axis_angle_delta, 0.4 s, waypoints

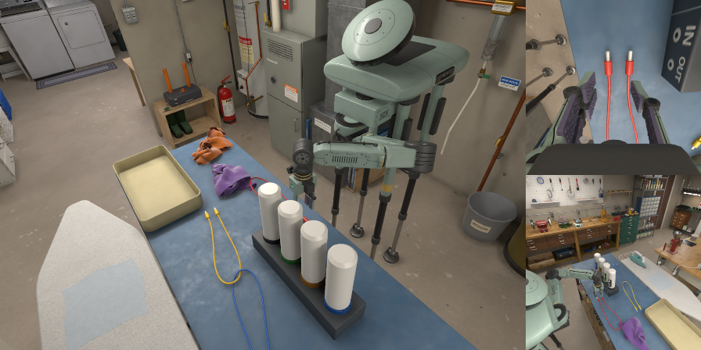R 583 92 83, 1 -2 -100, 99 -12 1, 49. Base. Camera 1136 698 922, -42 -65 -64, -79 61 -9

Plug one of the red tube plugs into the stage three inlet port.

position: -0.1 0.6 0.0; rotation: 0.77 0.39 0.51 1.4
base: 0.0 0.0 0.0
